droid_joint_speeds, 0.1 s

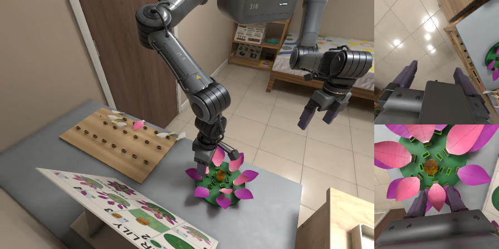R joints 68 51 -93 76 -69 -9 -116, 491 -398 873, -3 -2 -100, 76 -65 -1, 51. L joints 24 -13 -26 88 0 -115 29, 500 -4 991, 0 0 -100, 0 -100 0, 94. Torso joints 519. Base. Camera 847 -549 1421, -72 18 -67, 26 97 -2

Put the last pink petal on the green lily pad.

[0.16, 0.13, 0.07, 0.23, -0.24, 0.01, 0.11, 0.45, 0.01, -0.01, 0.00, -0.01, 0.00, 0.01, 0.00, 0.00, 0.001, 0.000, 0.000, 0.00]
